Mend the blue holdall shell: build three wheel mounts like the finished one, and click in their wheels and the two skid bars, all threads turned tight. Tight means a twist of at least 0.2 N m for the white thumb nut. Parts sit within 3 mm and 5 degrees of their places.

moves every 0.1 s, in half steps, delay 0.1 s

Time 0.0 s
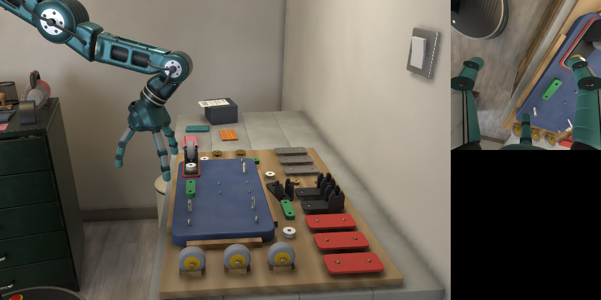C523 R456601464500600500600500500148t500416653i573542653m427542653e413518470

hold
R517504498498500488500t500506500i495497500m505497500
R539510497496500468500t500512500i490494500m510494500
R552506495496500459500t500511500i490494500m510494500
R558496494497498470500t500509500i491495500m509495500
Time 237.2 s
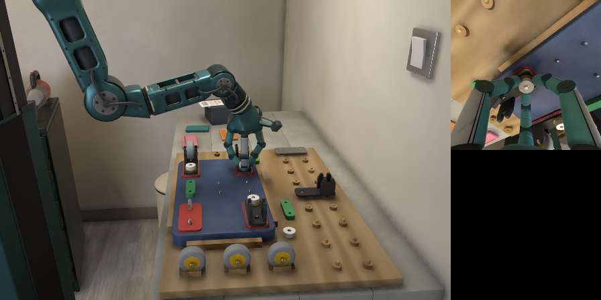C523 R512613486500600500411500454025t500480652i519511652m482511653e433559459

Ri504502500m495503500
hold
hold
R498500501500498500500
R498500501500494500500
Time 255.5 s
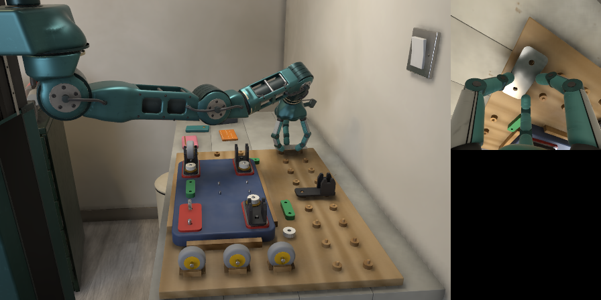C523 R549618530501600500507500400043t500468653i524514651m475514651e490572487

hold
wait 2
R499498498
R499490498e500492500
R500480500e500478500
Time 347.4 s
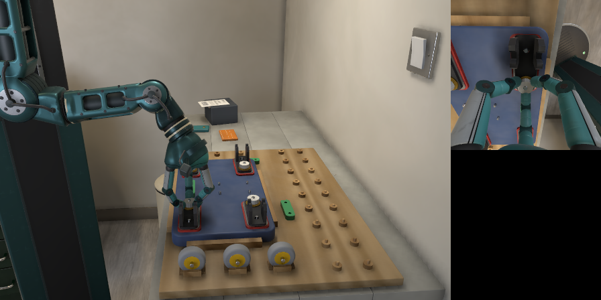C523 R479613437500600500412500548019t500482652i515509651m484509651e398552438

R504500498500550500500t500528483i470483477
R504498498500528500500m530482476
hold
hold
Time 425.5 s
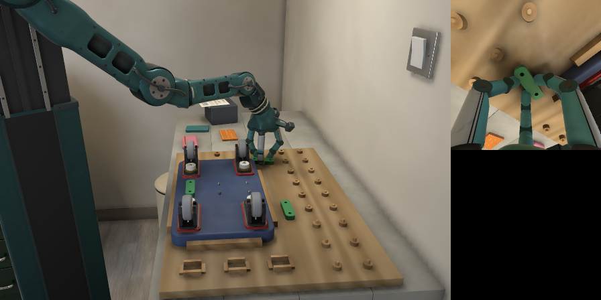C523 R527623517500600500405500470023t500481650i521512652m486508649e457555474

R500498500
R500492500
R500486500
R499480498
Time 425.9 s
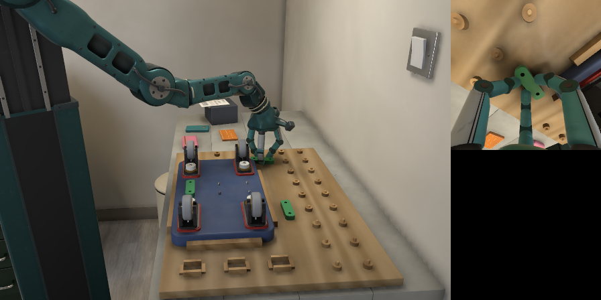C523 R527622517500600500405500470022t500482650i522513652m488507649e457556474

R500472500
R499454498
R500428496500502500500
R495408482498512501500
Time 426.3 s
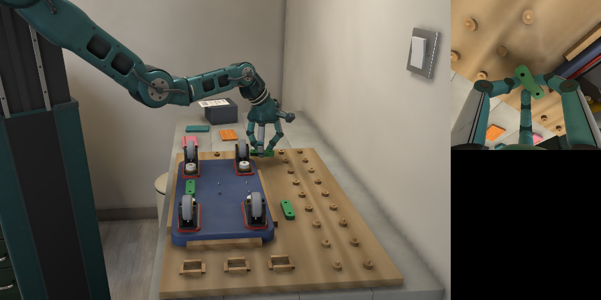C523 R527615516500600500405500470022t500482650i522513652m488507649e456556474

R490402465498526501500
R477420437500544500500
R464448408501564502500
R450476386499578503500
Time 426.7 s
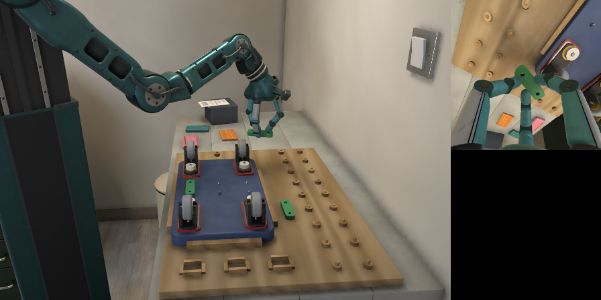C523 R524597507501600501400501493022t500482650i522513652m488507649e455559472

R440492376499588503500
R431502376497590504500
R424508380496590502500
R425522395496582502500
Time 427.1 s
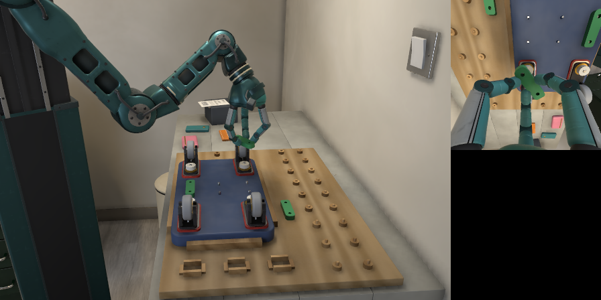C523 R511595482500600501414500552022t500482650i522513652m488507649e447568463

R435542417499568503500
R454560445497546504500
R475570470496524502500
R492562489
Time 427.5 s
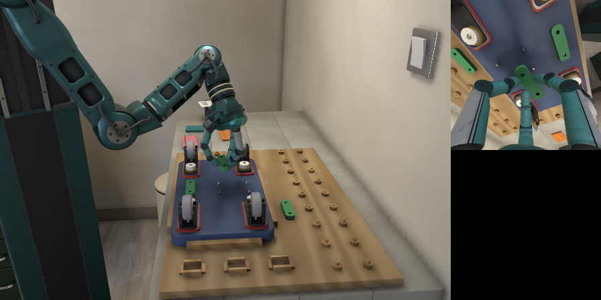C523 R500604467500600501443499582022t500482650i522513652m488507649e438575455

R498544496
R500524500500500500500
hold
R500502500
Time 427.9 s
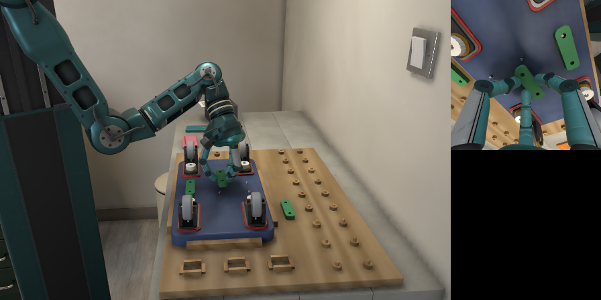C523 R499612466500600500445500583022t500482650i522513652m488507649e434577453

hold
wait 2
R500500491499508507500
R500500484500516513500
R505500493499514512500
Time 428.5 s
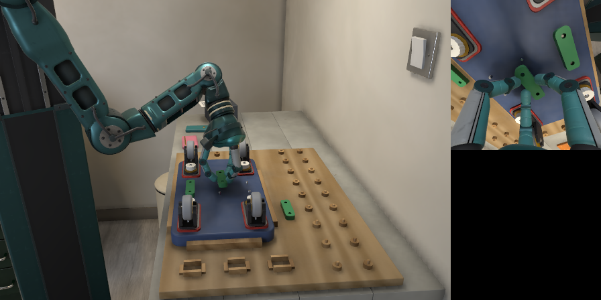C523 R499612465498600500446499584022t500482650i522513652m488507649e435576453

R509500509
R507500512
hold
hold
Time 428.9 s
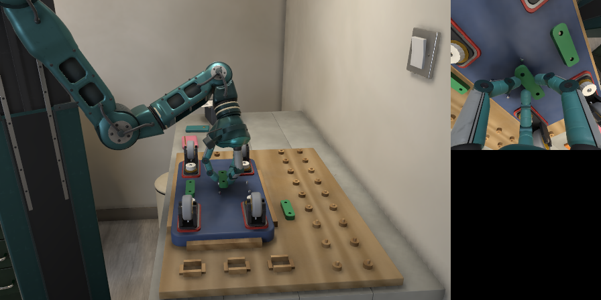C523 R500612466493600500452497588022t500482650i522513652m488507649e439574454

hold
hold
R493502488502498499500
R488506477
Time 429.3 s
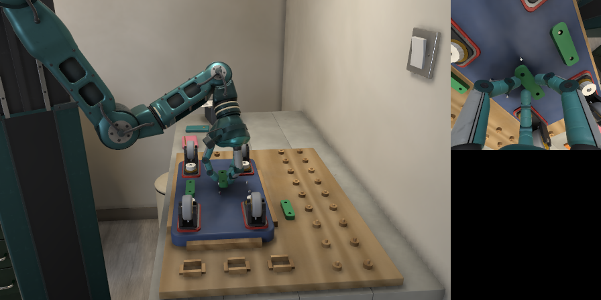C523 R500612466493600500452497587022t500482650i522513652m488507649e439574454

R487506475
R490504482
R495506491
R499510498
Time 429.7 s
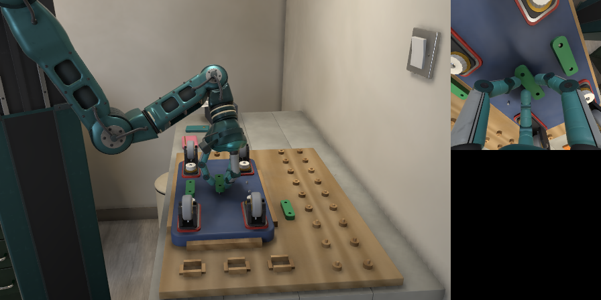C523 R498613461493600501451496587022t500482650i522513652m488507649e436576452

R500510500
R500510500
R500510500
R498508501
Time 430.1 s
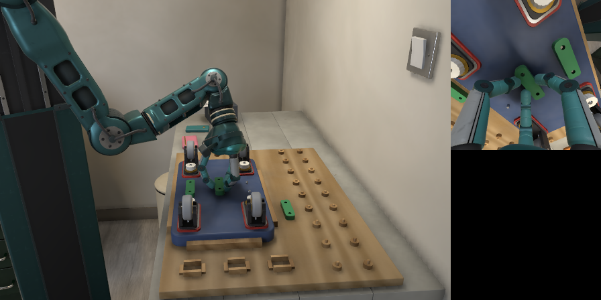C523 R498615461493600501451496587022t500482650i522513652m488507649e435576451

hold
R500504500
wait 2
Rt500506498i484491493m506497497
Rt500499499i492495496m498501500
Rt500491501i500500499m490506503
Rt500489502i503502500m487507504
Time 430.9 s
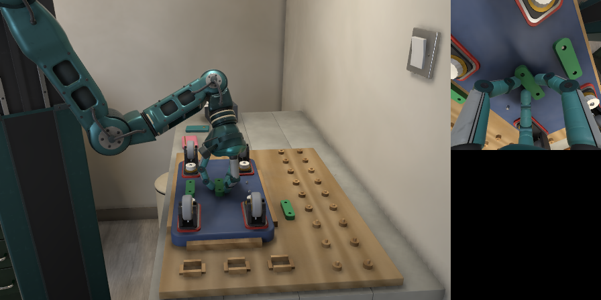C523 R498616461493600501451496587023t500481651i522513652m487507649e435576451

Rt500489503i504502501m487508504
Rt500491503m492505502
Rt500492502m493504501
Rt500493502m495503501
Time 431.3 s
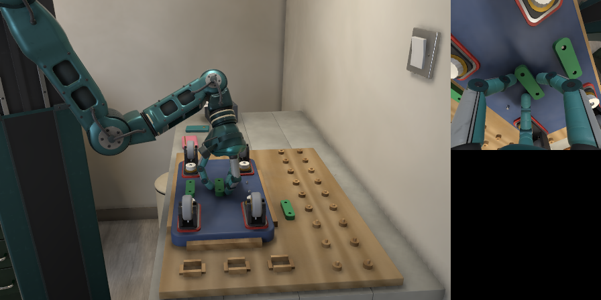C523 R498616461494600501451496587040t500473652i526515653m476514652e435576451

R500504500i500500499
R499502498m497502501
R499494498
R499486498t500496501
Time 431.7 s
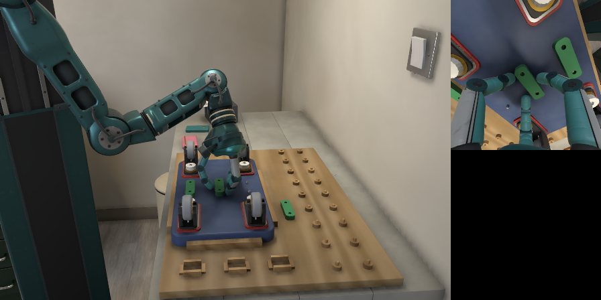C523 R498616461494600501451497587045t500469653i526515652m473516652e435576451

R500480500t500504499i497498499m504498499
R500482500t500510497i492495498m510494497
R500490500t500503499i500500501m502499500
R500496500
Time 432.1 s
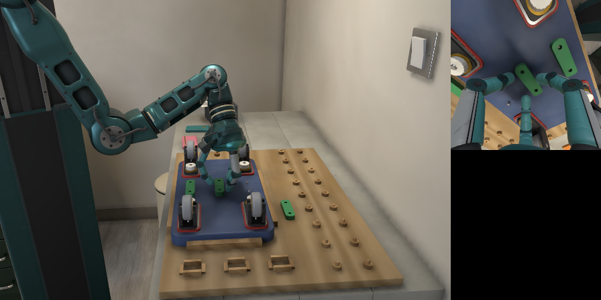C523 R498613461494600501451496587040t500471652i523513651m475514652e436576452

Rt500497501m497502501
hold
hold
Rt500505500i495497500m504498500
hold
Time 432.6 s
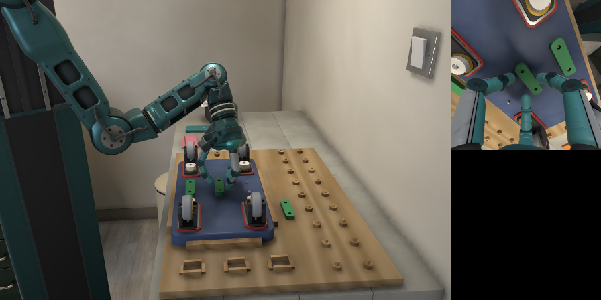C523 R498612461493600501451496587042t500470652i525514653m474515652e436576452

Rt500505500i495497500m504498500
Rt500505500i495497500m504498500
Rt500505500i495497500m504498500
Rt500505500i495497500m504498500
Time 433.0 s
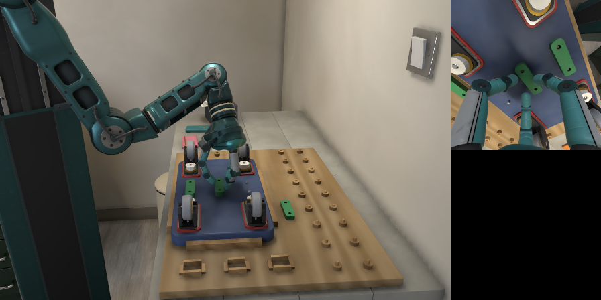C523 R498612461493600501451496587031t500476652i519511653m479512652e436576452

Rt500505500i495497500m504497500
Rt500505500i495497500m504497500
Rt500505500i495497500m504497500
Rt500505500i495497499m505497500
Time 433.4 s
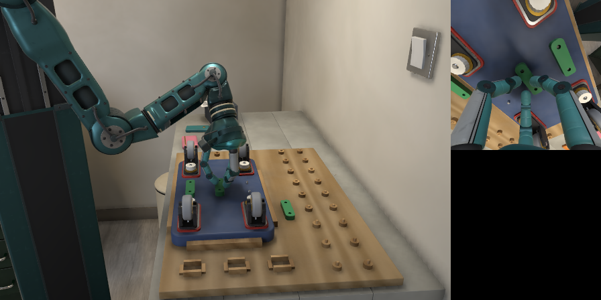C523 R498612461493600501451496587018t500483652i514508653m483510653e436576452

Rt500505500m505497500
Rm505497500
Rt500503499i496498498m504498498
Rt500507497i491495495m509495495
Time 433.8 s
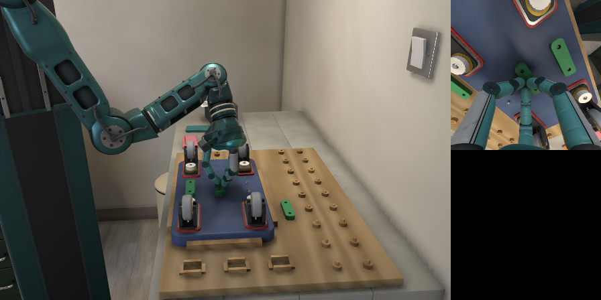C523 R498612461493600501451496587006t500489653i509505652m489506653e436576452

R496500500500500496500t500501500i501500500m501499500
R486500503499500489500t500499501
R483504502500500487500
R489508501
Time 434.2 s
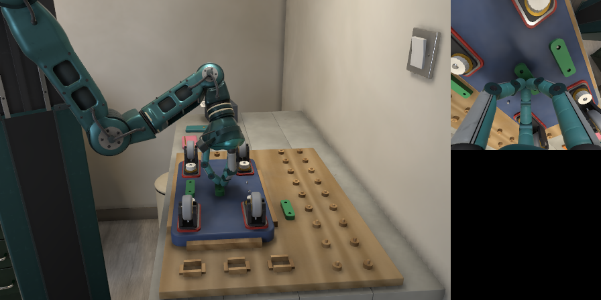C523 R497612461497600500451498587002t500490652i508505651m491505652e433577451

R496512500
R500516500i500500501
R500522500
R501526502t500499501
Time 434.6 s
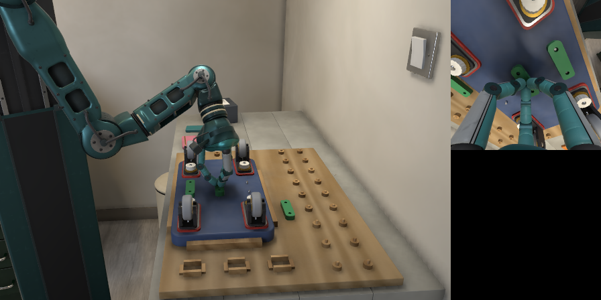C523 R496613461501600500451500587003t500491652i509505652m491505652e430578450

R501530502
R501530502t500498501
R501532502m499500501
hold
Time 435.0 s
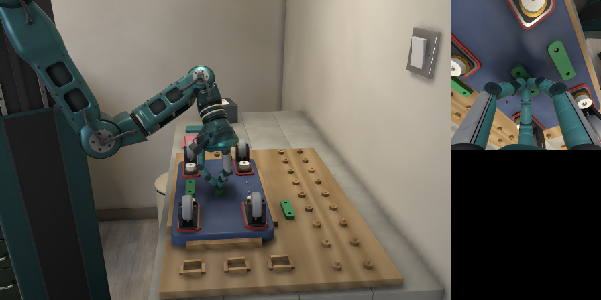C523 R495613461502600500451501587003t500491652i509505652m492505652e430578450

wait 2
R501520502t500490502i507504502m492504502
R501510502t500482501i514508501m486508501
R501500502t500477501i519511501m481511501
R502490499t500477502i520511502m480511502
R509486495t500484501i507504501m485509501
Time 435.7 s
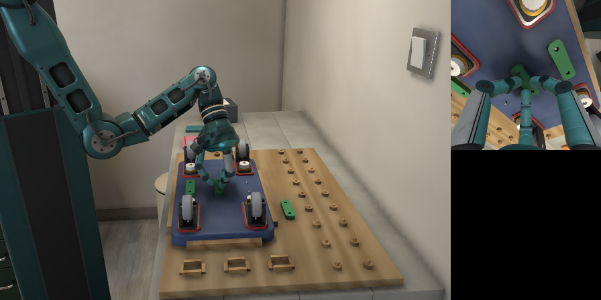C523 R496613462500600500451500587025t500478651i518511652m483510652e431578451

R524484489500498500500t500500501i498499500m498501500
R557490479500496500500t500508500m505497500
R589496468500496500500t500510500m507496500
R617500460500494500500i498499500m505497500
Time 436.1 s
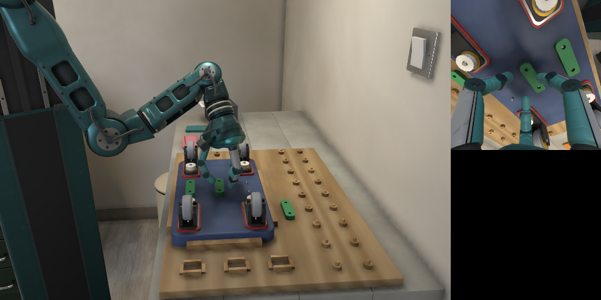C523 R501610460500600500450500586044t500469653i524514653m473516653e435576451

R627504454500494500500
R623508454499494498500
R608514460499494498500
R576516473
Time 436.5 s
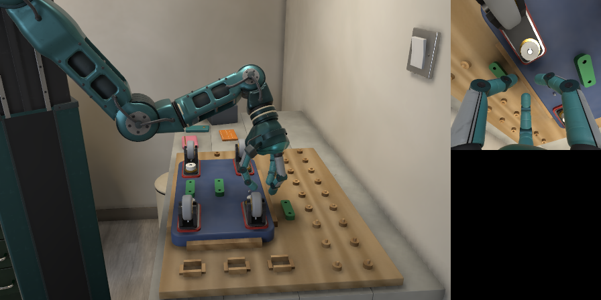C523 R526611451499600500446499584035t500474653i522513653m477513653e454566450

R546514484501498497500
R521508493
hold
hold
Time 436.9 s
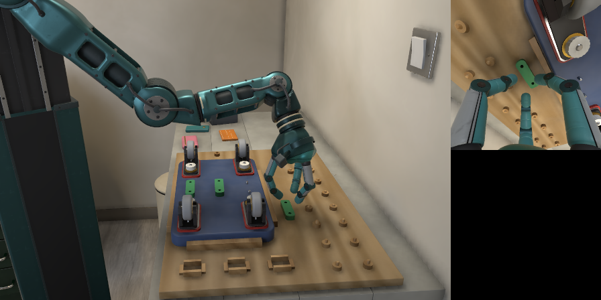C523 R538614447499600501444499583035t500474653i522513653m478513653e463559449

R498502501
hold
hold
hold
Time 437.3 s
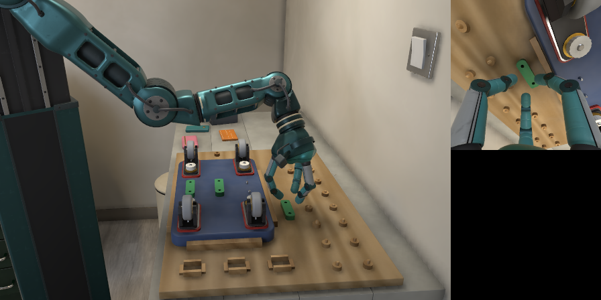C523 R538614447500600500444500583035t500474653i522513653m478513653e463559449

R500508500
R500516500
R500526500
R500530500
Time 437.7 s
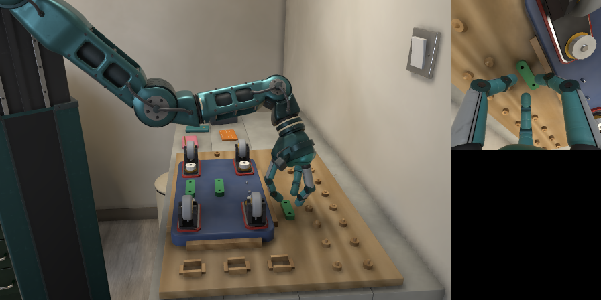C523 R538616447500600500444500583035t500474653i522513653m478513653e463559449

R500526500
R500516500497500499500
R500508500
R500504500500500500500
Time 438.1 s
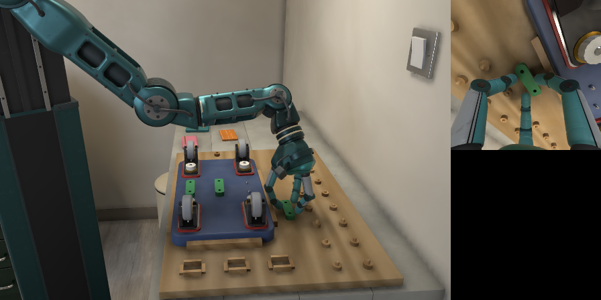C523 R538621447500600499444501583035t500474653i522513653m478513653e463559449

R500500500
hold
Rt500504500i497498500m503498500
Rt500506500i495497500m505497500
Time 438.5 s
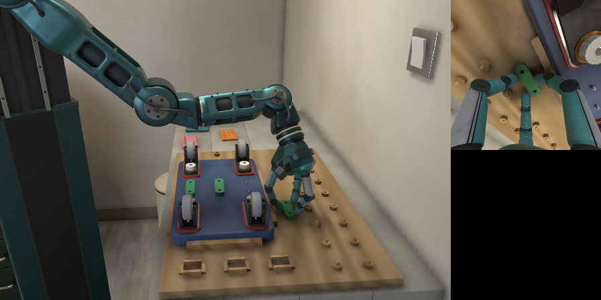C523 R538621447500600500444500583035t500474653i522513653m478513653e463559449

Rt500506500
Rt500506500i495497500m505497500
Rt500506500i499500500m505497500
Rt500506499m505497499
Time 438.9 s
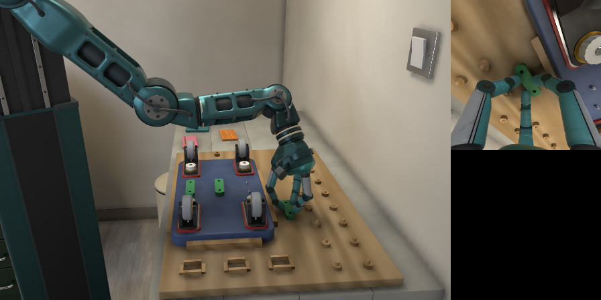C523 R538621447500600500444500583023t500481653i518511653m483510653e463559449

Rt500507499m506496499
Rt500502499i497498499m503499499
Rt500504498i492496497m506497497
Rt500505497i491495496m506496496
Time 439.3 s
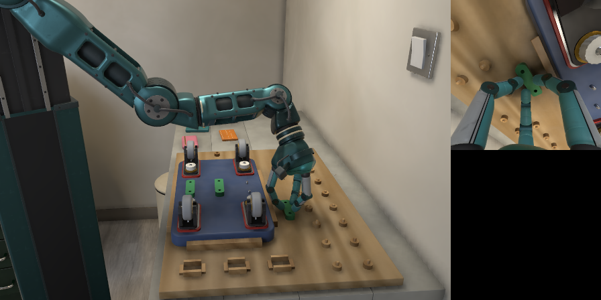C523 R538621447500600500444500583019t500486653i519511653m486508653e463559449

Ri491495496
hold
hold
hold
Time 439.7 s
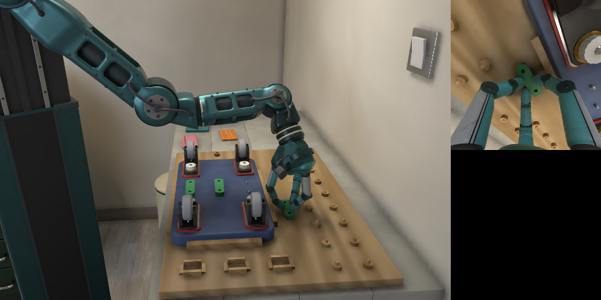C523 R538621447500600500444500583016t500487652i518510653m487507652e463559449

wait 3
R500502500
R500498500
R500494500
R500490500t500501499i493496497m504498498
R500488500i494496498m503499499
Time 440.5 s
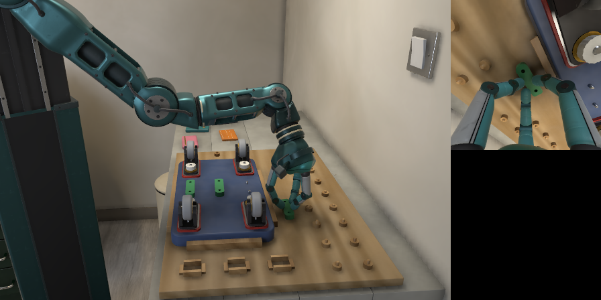C523 R538620447500600500444500583015t500488651i518511653m488507651e463559449

R500486500
R498484501t500501500
R496482505
R485480515
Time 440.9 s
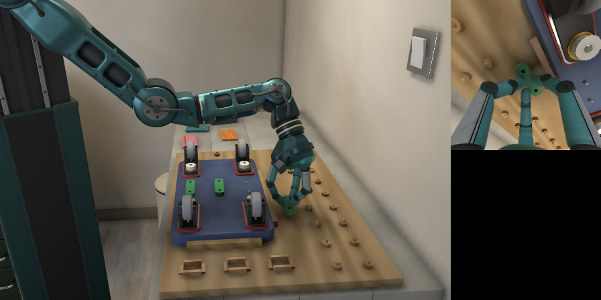C523 R538617447500600500444500583015t500488651i518511653m488507652e463559449

R473476526
R460474540
R448476551i493496497
R441482559m503498498
